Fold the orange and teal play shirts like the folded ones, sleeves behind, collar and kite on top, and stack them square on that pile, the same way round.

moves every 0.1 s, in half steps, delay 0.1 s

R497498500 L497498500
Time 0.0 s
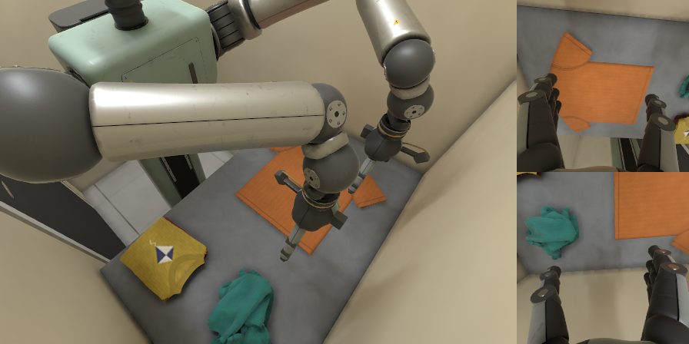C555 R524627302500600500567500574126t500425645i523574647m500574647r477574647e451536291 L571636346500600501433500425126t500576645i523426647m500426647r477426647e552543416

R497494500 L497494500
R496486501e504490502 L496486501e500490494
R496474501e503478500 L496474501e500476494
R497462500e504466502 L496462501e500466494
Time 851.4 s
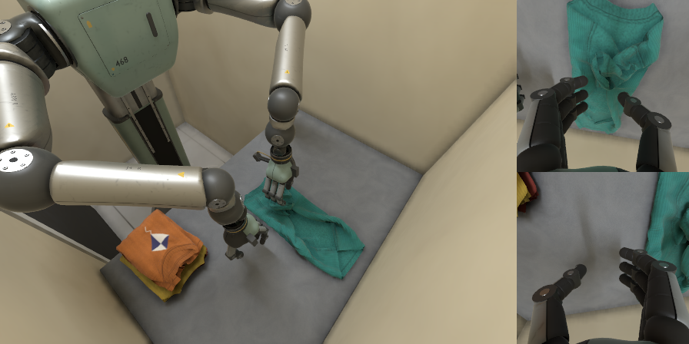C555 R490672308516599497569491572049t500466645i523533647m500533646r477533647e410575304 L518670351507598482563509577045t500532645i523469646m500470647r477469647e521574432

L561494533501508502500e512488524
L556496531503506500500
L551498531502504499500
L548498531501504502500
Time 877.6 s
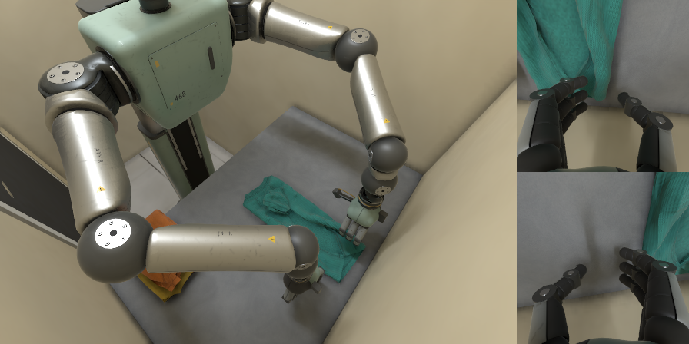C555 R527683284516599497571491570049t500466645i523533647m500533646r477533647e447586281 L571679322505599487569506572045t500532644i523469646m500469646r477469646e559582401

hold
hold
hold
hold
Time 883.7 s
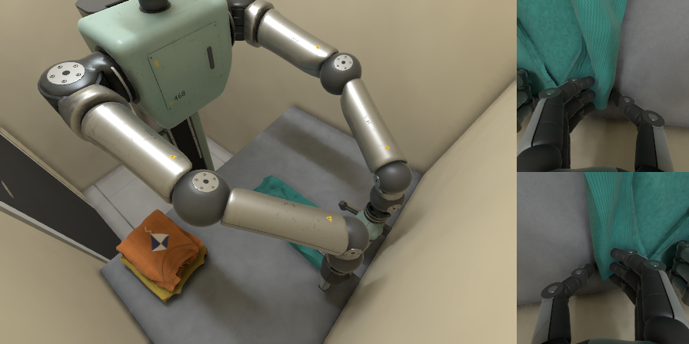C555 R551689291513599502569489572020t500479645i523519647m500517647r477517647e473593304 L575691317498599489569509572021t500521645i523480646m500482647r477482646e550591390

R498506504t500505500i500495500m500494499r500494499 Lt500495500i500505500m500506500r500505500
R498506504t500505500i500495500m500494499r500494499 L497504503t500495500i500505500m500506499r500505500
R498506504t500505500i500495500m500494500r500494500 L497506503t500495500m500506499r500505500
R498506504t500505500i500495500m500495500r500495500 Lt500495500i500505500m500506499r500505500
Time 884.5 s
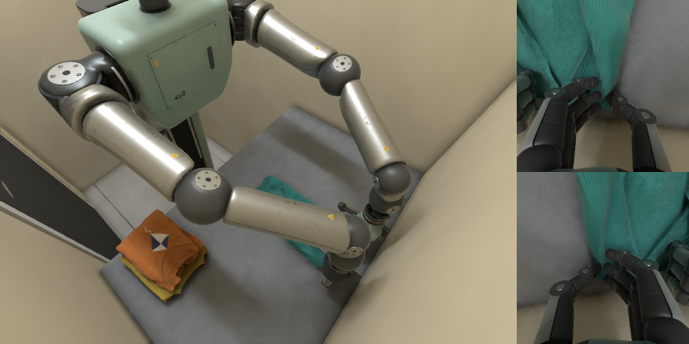C555 R553689292514599503569488572001t500489645i523512647m500508648r477505647e474593305 L574691316498599488569510572003t500512645i523485646m500491647r477492647e549591389

R494506500t500506500i500501500m500498499r500496500 Lt500494499m500502499r500506499
Rt500503499i500499500m500496499r500499500 Lt500495499r500506499
R494506500t500508496i500495498m500492497r500496498 L500506506t500492497i500502500m500506498r500503499
Rt500513494i500492498m500488496r500494497 Lt500488494i500505499m500510497r500505498
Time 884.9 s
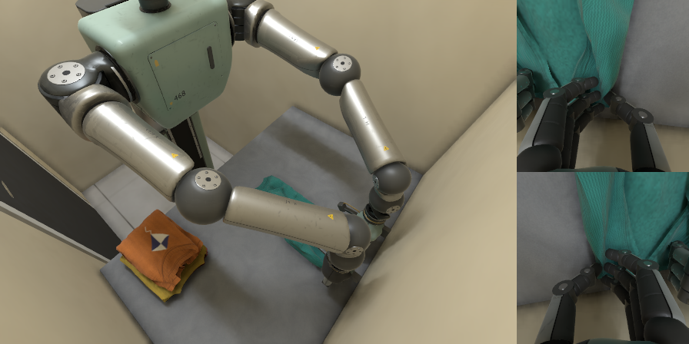C555 R553689292514599503569488572001t500490646i523513647m500508648r477502647e474593305 L574691316498599488569510572002t500510646i523484646m500490647r477498647e549591389

Rt500517492i500490497m500486495r500492496 Lt500484492i500508498m500513496r500506497
Lt500484492r500506497
Rt500516492
hold
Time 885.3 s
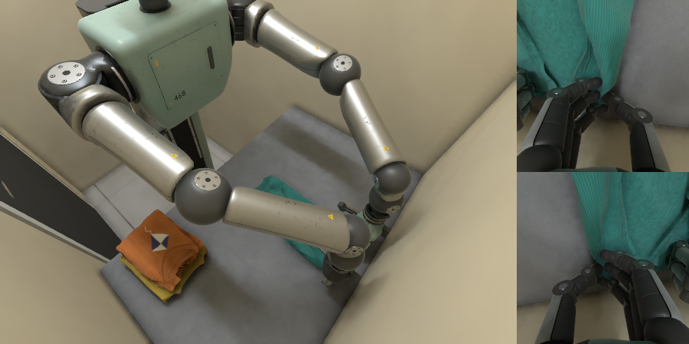C555 R552689292514599503569488572000t500491645i523505645m500509648r477497644e474593305 L574691317498599488569510572000t500507645i523490645m500490648r477503644e549591389

hold
hold
hold
R493496504499500498500 L495498507499500498500
R488486508497500497500 L491488511497500497500
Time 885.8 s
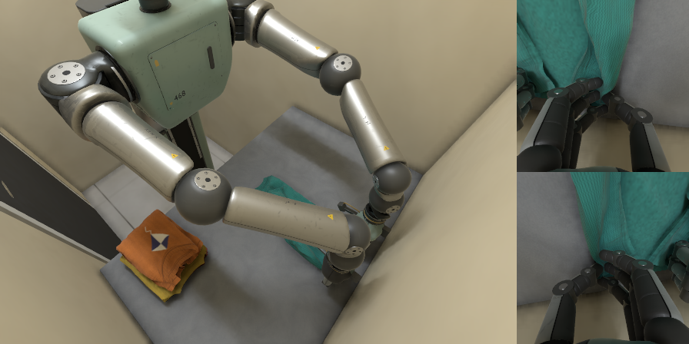C555 R552689292514599503569488572000t500491645i523504644m500509648r477496644e474593304 L574691317498599488569510572000t500507645i523490645m500490648r477504644e549591389

R487478509496500495500m500485494 L488478513496500495500m500514495
R485470513495500494500 L486468515495500494500i500502499
R483468514495502491500 L485466516493498495500
R483468517495502491500 L483468517492498494500
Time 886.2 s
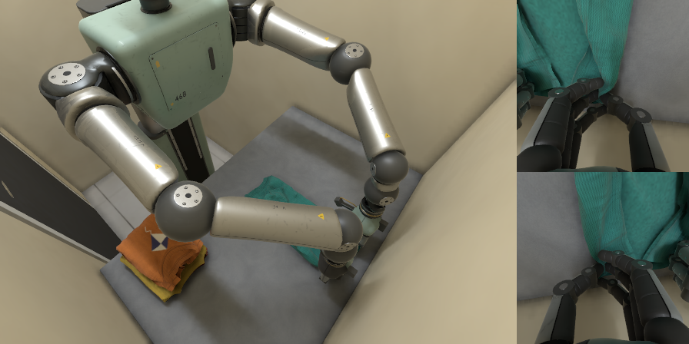C555 R550685294518598499568488572000t500492645i523503644m500510649r477495644e468590297 L572686319502599485569510572000t500505644i523492644m500488649r477504644e556588397

R482470516495502491500 L483470517492500494500
R480470517495502491500 L482470518490500495500
R480472517495500491500 L480470517490498495500
R479472518495500491500 L479470518492498494500
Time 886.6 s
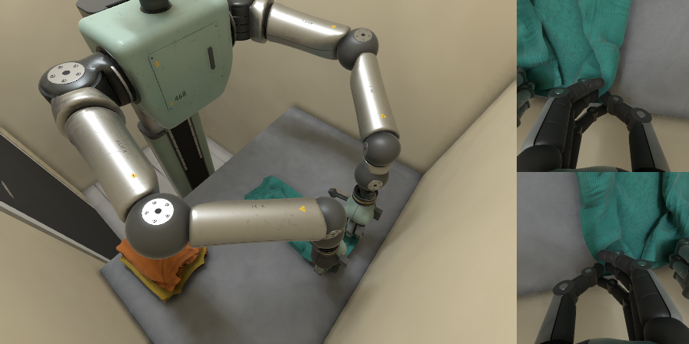C555 R547678297525597495569486571000t500492645i523503644m500510649r477495643e460588290 L569680322506597478569512572000t500505644i523493644m500488649r477504644e562585407

R479472518495502491500 L479472518492498494500
R480476517495502494500 L480476517492500494500
R482482516495502494500 L482480516493500495500
R485484516498500494500 L485484516495500497500
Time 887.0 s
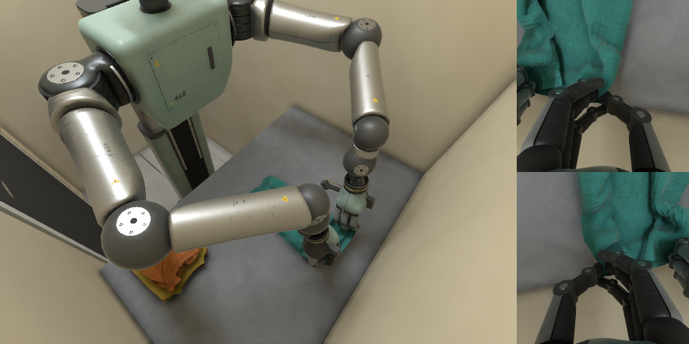C555 R543673301530595491568485571000t500492645i523503644m500510649r477494643e454586285 L565674325511596473569513572000t500505644i523493644m500488649r477504644e566583415

R489490509499500496500 L491490511
hold
hold
hold
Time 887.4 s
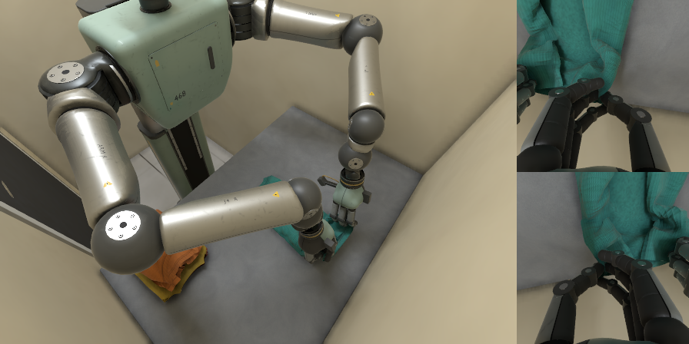C555 R541671302533594490568484571000t500492645i523503644m500510649r477494643e451585283 L563673327512595471569513572000t500505644i523493644m500488649r477504644e567582418

hold
hold
R500498503
R500500503498500501500
R498500501
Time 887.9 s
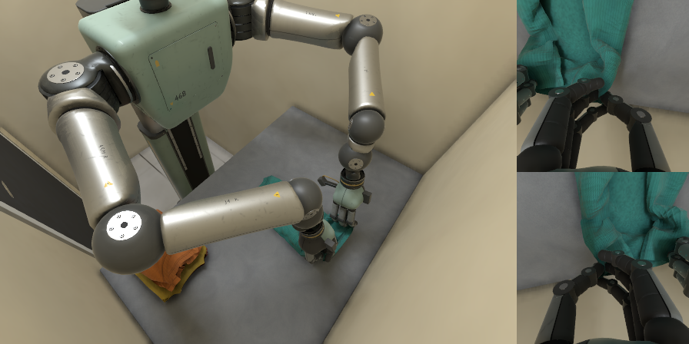C555 R542671302533594490568484571000t500492645i523503644m500510649r477494643e451585284 L563673327512595471569513571000t500505644i523493644m500488649r477504644e567582418

hold
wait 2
R498494501 L497494503
R498482501e504482502 L498482501e497482497
R498464501e501464502 L498466501e499464496
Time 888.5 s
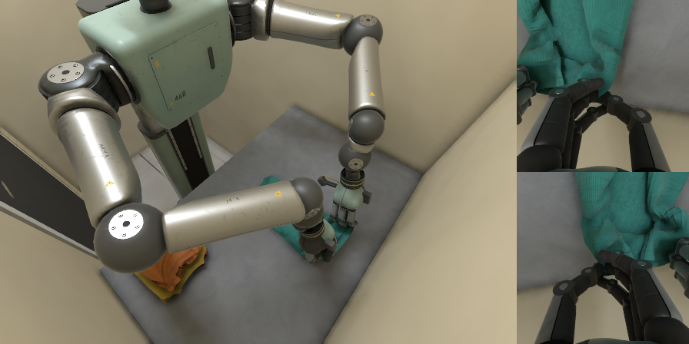C555 R542671302532594489568485571000t500492645i523503644m500510649r477494643e452585284 L563673327512595471569513571000t500505644i523493644m500488649r477504644e567582418

R498452501e501454502 L497454500e499454496
R496452501e501454502 L497452503e499456496
R498458501e501460502 L498458501e500462497
R498472501e504474502 L498472501e497474497
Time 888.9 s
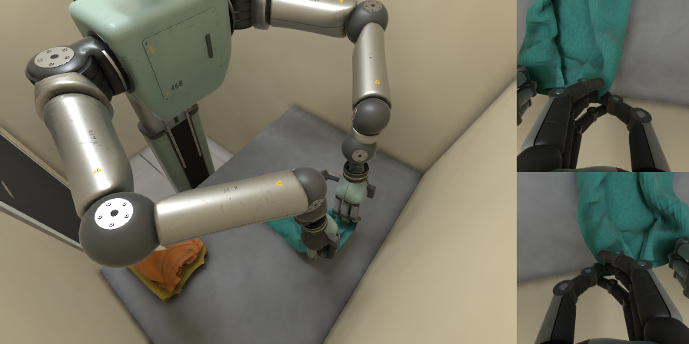C555 R542662302532594489568485572000t500492645i523503644m500510649r477494643e452576284 L563664327512595471569513571000t500505644i523493644m500488649r477504644e567573418

Re501490502 Le500488494
hold
L498496501
hold
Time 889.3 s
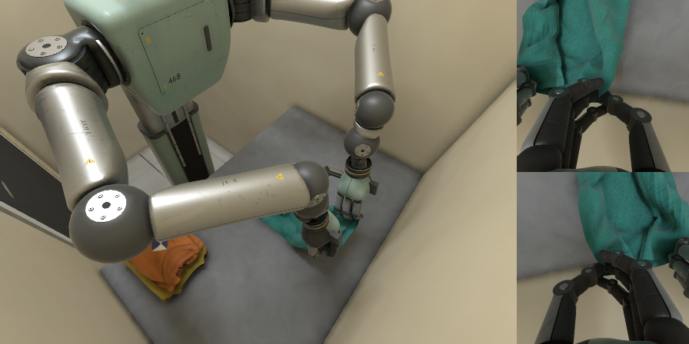C555 R542659302532594489568485572000t500492645i523503644m500510649r477494643e452572284 L563661327512595471569513571000t500505644i523493644m500488649r477504644e567569418

R498496501
hold
B496500500
B486500500
